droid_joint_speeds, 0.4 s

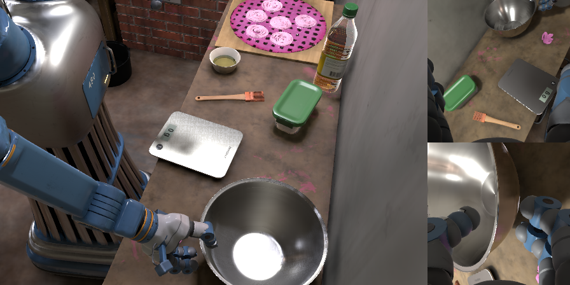R joints 60 51 18 106 141 24 -39, 498 -442 130, 75 1 -66, -62 -33 -71, 36, tips 0 -30 116, 15 29 117, -15 29 117. L joints -8 15 -7 138 -80 -32 101, 422 24 400, 46 -73 -51, -89 -39 -23, 115, tips 0 72 116, 15 -71 117, -15 -71 117. Torso joints 321. Camera 548 -742 858, -5 61 -79, 100 10 1

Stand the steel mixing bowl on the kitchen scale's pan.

[-0.04, 0.24, 0.02, -0.28, 0.00, -0.07, -0.04, 0.81, 0.000, 0.013, 0.000, 0.000, -0.012, 0.000, 0.000, -0.012, 0.000, 0.00, 0.00, 0.00, 0.00, 0.00, 0.00, -0.01, 0.00, 0.000, 0.000, 0.000, 0.000, 0.000, 0.000, 0.000, 0.000, 0.000, 0.001]
